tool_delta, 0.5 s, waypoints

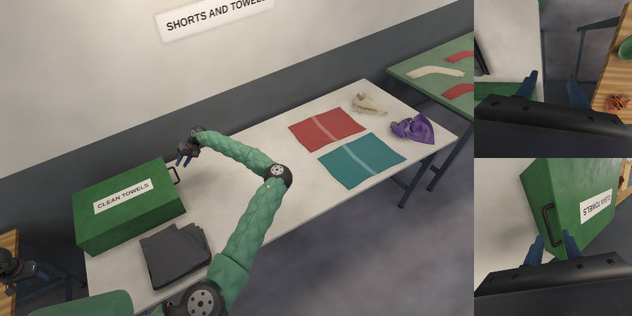R -424 1102 957, -59 75 -31, -67 -67 -34, 37. L -901 1036 351, 0 100 0, -97 0 -25, 58. Base. Camera 1317, -8 75 66, 99 11 0

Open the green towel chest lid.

R484477515494499500500 L511509501500500506500 B500500500
